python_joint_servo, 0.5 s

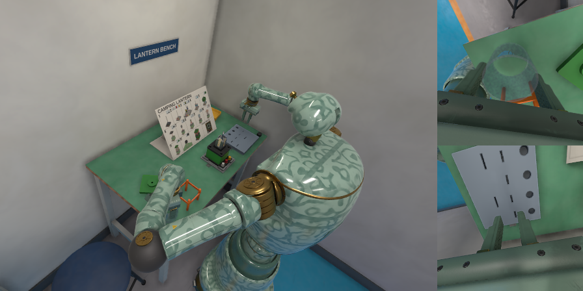R joints 84 55 -79 88 117 -109 -35, 523 -354 145, 0 0 -100, 98 20 0, 26. L joints 64 79 -78 130 100 -94 -28, 337 336 83, 0 0 -100, 95 -32 0, 79. Torso joints 324. Base. Camera -41 649 923, 43 -60 -67, -68 -70 20
right.servo_j([1.458, 0.967, -1.377, 1.540, 2.041, -1.895, -0.602])
right.gripper.move(0.026)
left.servo_j([1.118, 1.371, -1.363, 2.269, 1.737, -1.636, -0.485])
left.gripper.move(0.079)
torso.move(0.324)
base.move(0.000, 0.000, 0.000)

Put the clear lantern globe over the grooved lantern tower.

right.servo_j([1.458, 0.967, -1.377, 1.539, 2.041, -1.895, -0.603])
left.servo_j([1.399, 1.287, -1.254, 2.341, 2.203, -2.019, -0.167])
left.gripper.move(0.078)
